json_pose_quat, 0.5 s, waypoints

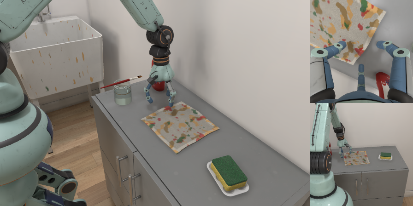R 493 -118 865, 1 -14 -99, -1 99 -14, 83, tips 0 -49 147, 43 25 147, -43 24 147. Camera 46 -724 1380, 45 68 -58, 84 -54 2
{"arm": {"position": [0.493, -0.118, 0.865], "rotation": [0.007, -0.006, 0.998, -0.069], "gripper": 0.083, "thumb": [0.000, -0.049, 0.147], "index": [0.043, 0.025, 0.147], "middle": [-0.043, 0.024, 0.147]}}

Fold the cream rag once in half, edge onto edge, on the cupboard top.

{"arm": {"position": [0.493, -0.105, 0.858], "rotation": [0.004, -0.032, 0.997, -0.069], "thumb": [0.000, -0.050, 0.147], "middle": [-0.043, 0.025, 0.147]}}
